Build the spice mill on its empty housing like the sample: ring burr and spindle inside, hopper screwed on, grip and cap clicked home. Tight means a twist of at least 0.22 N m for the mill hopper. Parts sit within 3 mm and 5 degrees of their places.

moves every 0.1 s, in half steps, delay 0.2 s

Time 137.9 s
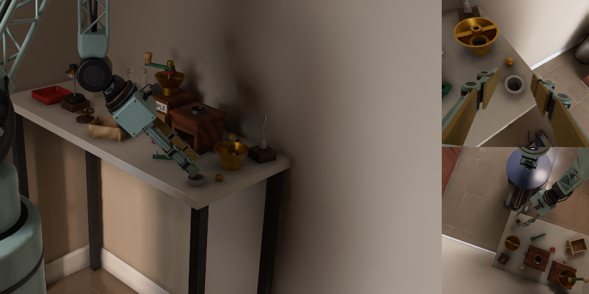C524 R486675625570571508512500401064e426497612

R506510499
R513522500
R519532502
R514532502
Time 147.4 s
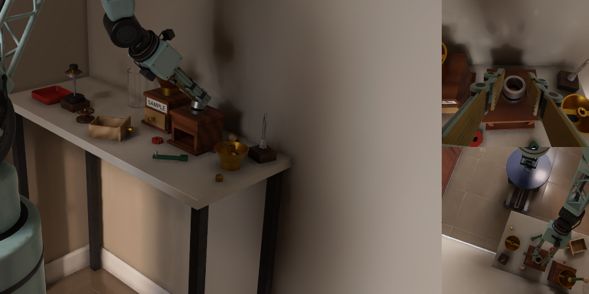C524 R487652690559566547562501422043e426488604

R497502499504500494500
R500500500
hold
hold
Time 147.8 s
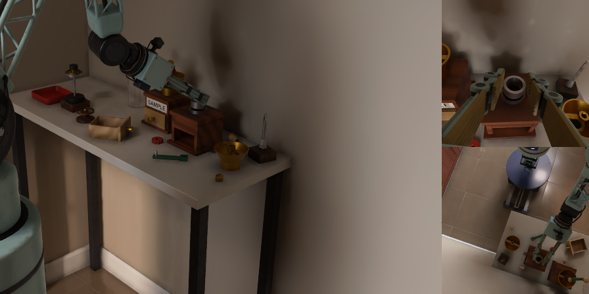C524 R486652689565555552562500422043e423493610

hold
R499508498
R497516499
R498518501
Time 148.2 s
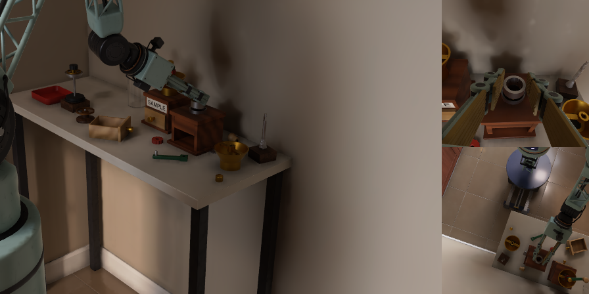C524 R486652689565555552562500422043e423493610

R500516500
R499514498
hold
hold
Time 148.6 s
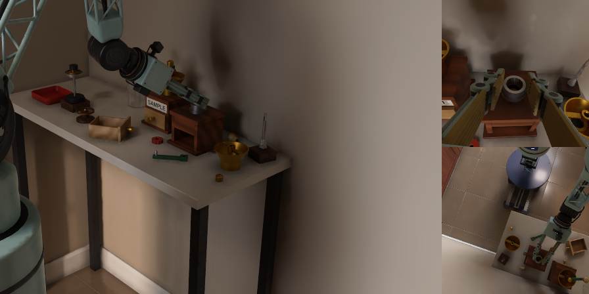C524 R486655689565554553563501422043e424496612

R500500500500500500500
hold
hold
R500500500500500500516
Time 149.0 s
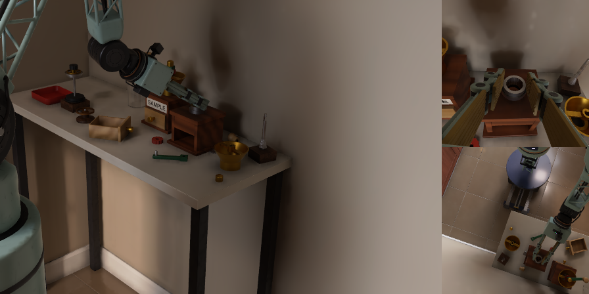C524 R486656689566554552562500422043e423496612

hold
hold
hold
hold
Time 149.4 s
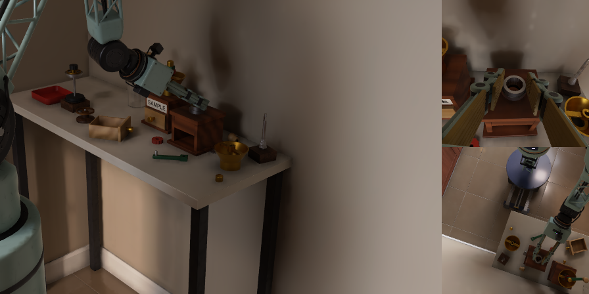C524 R486656689566554552562500422048e423496612

hold
R500498500
R500486500
R506472495498500501493
R530470480497502503500
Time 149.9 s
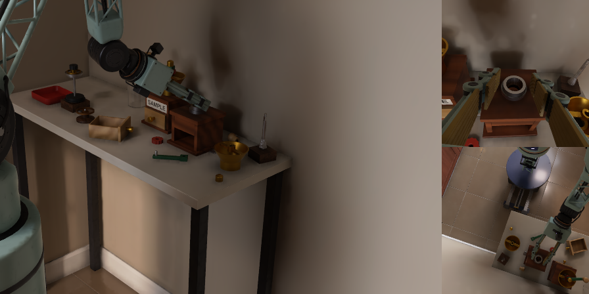C524 R486655689566554552562500422060e423495612

R558482463497506503483
R579492451495506504500
R586498448496506506490
R589498444496508506500
